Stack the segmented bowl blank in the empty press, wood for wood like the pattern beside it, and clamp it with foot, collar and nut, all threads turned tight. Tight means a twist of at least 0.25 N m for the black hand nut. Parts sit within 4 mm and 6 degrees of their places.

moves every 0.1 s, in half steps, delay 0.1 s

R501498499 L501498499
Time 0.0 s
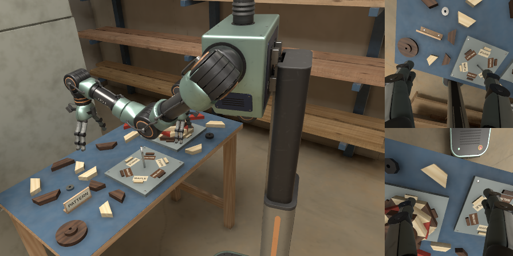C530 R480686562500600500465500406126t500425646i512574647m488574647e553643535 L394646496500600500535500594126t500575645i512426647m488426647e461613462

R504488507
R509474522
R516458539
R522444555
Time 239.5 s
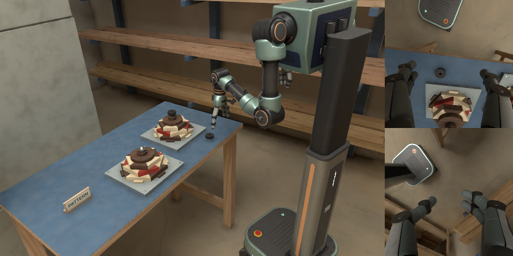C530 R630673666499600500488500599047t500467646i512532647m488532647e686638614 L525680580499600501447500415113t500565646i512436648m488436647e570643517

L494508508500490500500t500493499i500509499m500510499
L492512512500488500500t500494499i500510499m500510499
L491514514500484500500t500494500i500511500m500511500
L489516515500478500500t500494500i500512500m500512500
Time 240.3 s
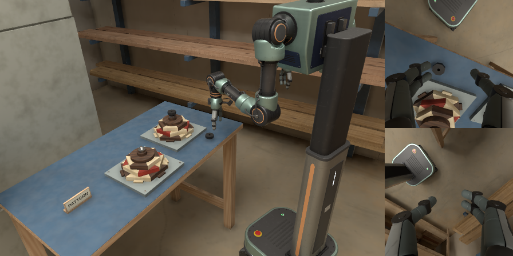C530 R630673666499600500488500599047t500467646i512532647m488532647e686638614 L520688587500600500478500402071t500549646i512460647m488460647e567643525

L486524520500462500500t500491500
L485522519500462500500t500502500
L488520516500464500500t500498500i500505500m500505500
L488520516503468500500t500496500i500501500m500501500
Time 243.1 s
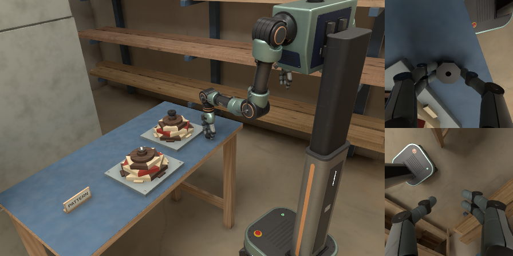C530 R630673666499600500488500599047t500467646i512532647m488532647e686638614 L512712598500600500536500407042t500530646i512471647m488471647e559643535

L500496497500498500500t500489497i500508498m500507498
L499484496t500489497
L495468491500492500500t500488497i500510498m500509498
L477450477500474500500
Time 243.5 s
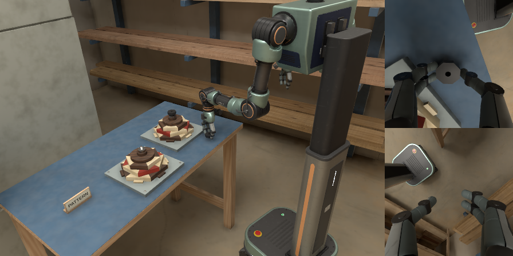C530 R630673666499600500488500599047t500467646i512532647m488532647e686638614 L511709597500600500539500408040t500529645i512471647m488471646e559643534

L460440461500452500500
L445438447500432500500t500489497
L434436441500416500500
L432442442501410499500
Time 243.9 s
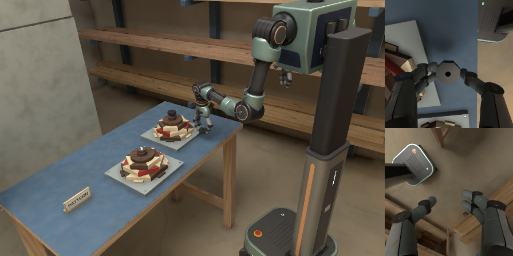C530 R630673666499600500488500599047t500467646i512532647m488532647e686638614 L500696587500600500577500436040t500529645i512471647m488472646e547641523

L432448445501406499500
L436456447500404500500
L438460448500404500500
L436462450500400500500
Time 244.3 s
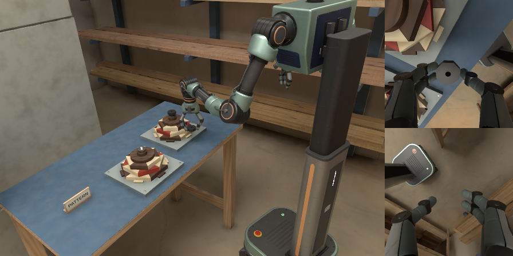C530 R630673666499600500488500599047t500467646i512532647m488532647e686638614 L485686576500600501600500504040t500529645i512471647m488472646e531633510

L438468451500402500500
L438470451500402500500
L438472451500404500500
L436474450500404500500
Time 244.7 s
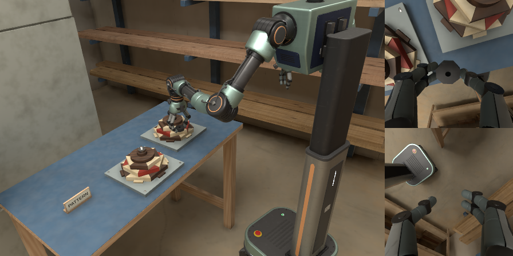C530 R630673666499600500488500599047t500467646i512532647m488532647e686638614 L471679565500600500571500570040t500529645i512471647m488472646e519622501

L435476448500402500500
L434476447500402500500
L434478447500404500500
L430480442500404500500
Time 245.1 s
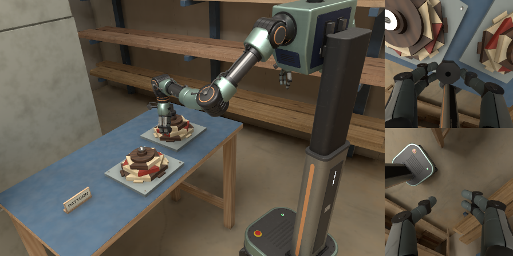C530 R630673666499600500488500599047t500467646i512532647m488532647e686638614 L456675554500600500506500600040t500529645i512471647m488472646e510612496

L427484436500404500500
L427488434499410501500
L430492434499420501500
L441500440500436500500
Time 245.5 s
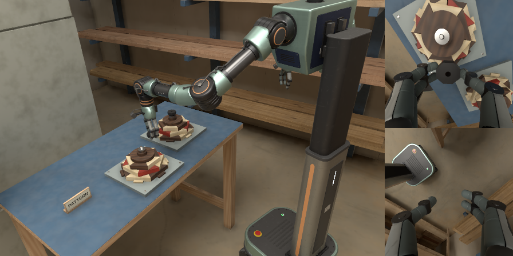C530 R630673666500600500488500599047t500467646i512532647m488532647e686638614 L439673540500600500441500581040t500529645i512471647m488472646e505605497

L456508448500454503500
L474514465500470503500
L487512479499484501500
L496506493499494501500
